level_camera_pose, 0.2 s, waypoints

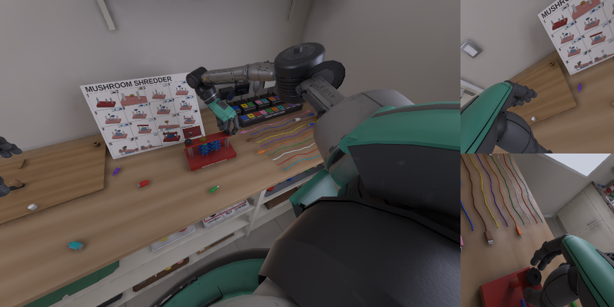R -6 407 510, -1 100 0, 91 1 -42, 35, tips 14 22 125, 24 71 126, 6 72 126, -10 40 61, -21 40 54. L -436 251 183, 0 100 0, 60 0 -80, 96, tips 15 12 123, 21 -106 124, 4 -106 125, -13 -107 122, -28 -104 102. Base. Head -37 46. Camera 530, 1 74 68, 100 -2 0
R498602377499600500591501458035t500500500i500500500m500500500r500500500l500500500 L391563296500600500560500420096t500500500i500500500m500500500r500500500l500500500 B500500500 E500500

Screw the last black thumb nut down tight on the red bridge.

R498602377499600499600501502035r500500502l500500503 E500499
